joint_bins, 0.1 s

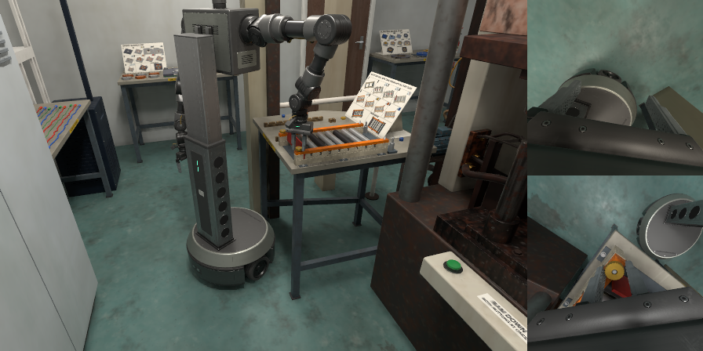R joints 29 100 -122 130 4 -31 62, 39 -501 947, 0 1 -100, -35 94 1, 35. L joints 1 29 -122 45 15 -18 -146, -20 384 562, 0 0 -100, 98 17 0, 110. Torso joints 925. Base. Camera -1023 -1353 1549, 62 63 -48, 70 -71 -2

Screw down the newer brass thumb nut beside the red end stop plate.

134 129 124 128 126 128 90 80 128 128 128 128 128 128 128 255 128 128 128 128
